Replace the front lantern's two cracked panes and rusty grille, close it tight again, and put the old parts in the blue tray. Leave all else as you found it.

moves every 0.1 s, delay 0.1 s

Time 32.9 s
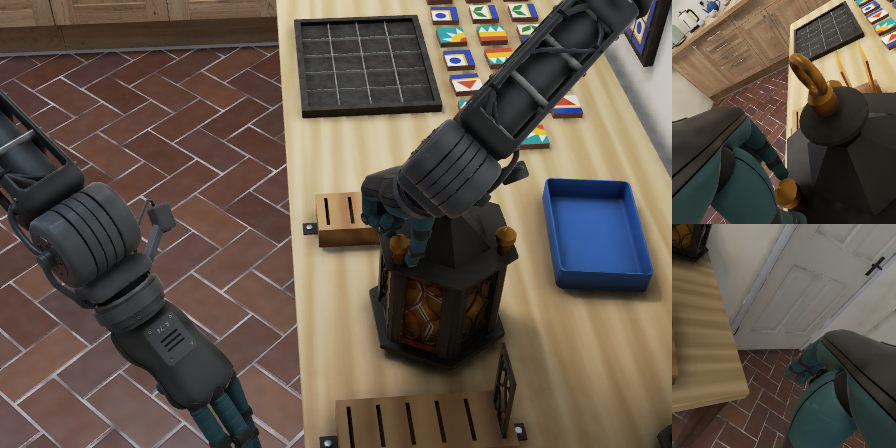C543 R470685379500600500578500437096t515488623i521606624m504606625r487607622e387603447 L523687443500600500545500411021t515479625i515429625m507457574r490460566e584594474

L498500487
L485500493
L478500490
L476500485
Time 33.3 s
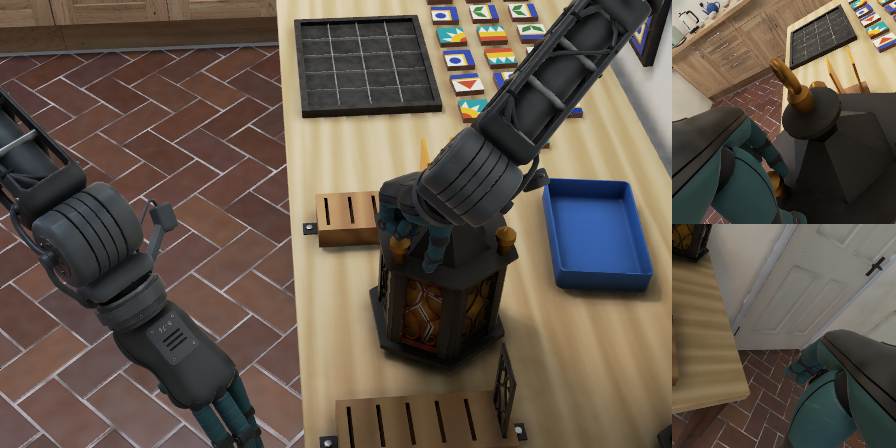C543 R470685380501600500578500437096t515488623i521606624m504606625r487607622e387603447 L524687440501600501545501411024t515479625i516423626m507457574r490460566e581595471

L483499495i499508499
L492499514i500506499e503500504
L502501520i500501500
L509501512
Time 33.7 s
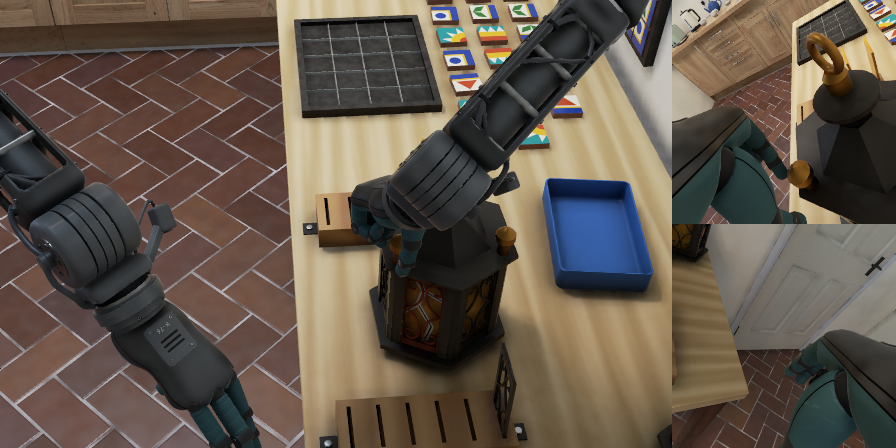C543 R470685379500600500578500437096t515488623i521606624m504606625r487607622e387603447 L518687440500600500545500411021t515479625i515429625m507457574r490460566e580596470

L509500506i500499500
hold
hold
hold
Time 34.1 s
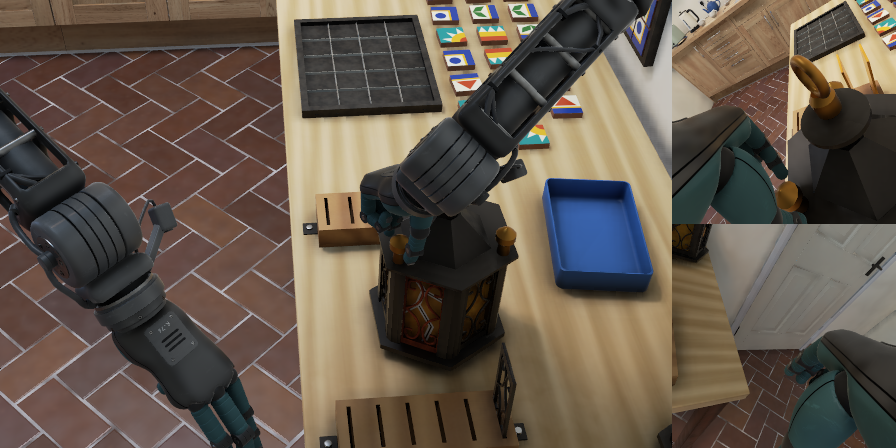C543 R470685379500600500578500437096t515488623i521606624m504606625r487607622e387603447 L521687443500600500545500411021t515479625i515428625m507457574r490460566e583595473

hold
L507500501
L514499501
L517499494
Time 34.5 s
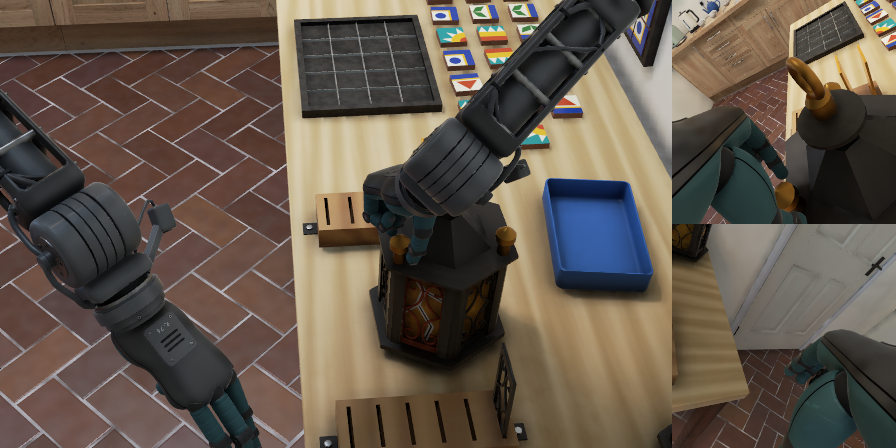C543 R470685379500600500578500437096t515488623i521606624m504606625r487607622e387603447 L524687444500600500545500411021t515479625i515428625m507457574r490460566e584594474

L512500486
L498500487
L485500493
L479500490
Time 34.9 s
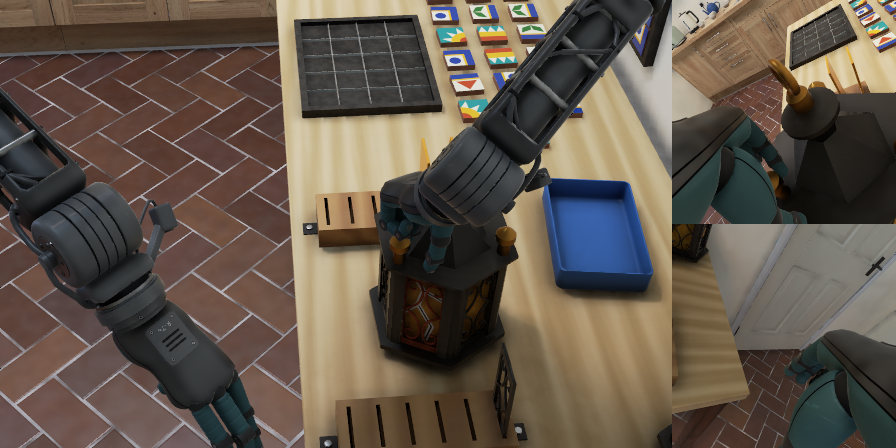C543 R470685380500600500578500437096t515488623i521606624m504606625r487607622e387603447 L525687440501600501545500411023t515479625i517425626m507457574r490460566e583594472

L477500485i498504500
L483499496i499509499
L493500515i500507499
L510501522i500501500e513495512
